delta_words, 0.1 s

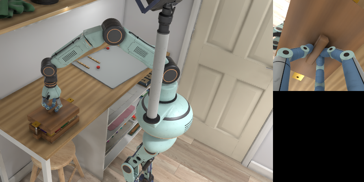R -316 987 1072, 3 100 -3, -85 4 52, 12, tips 0 -20 146, 6 8 142, -6 8 142. Base. Camera 1115, 8 60 79, 99 -13 0

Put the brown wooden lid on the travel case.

R down 4 tipaway 0 close 12t500515493i493491494m507491494
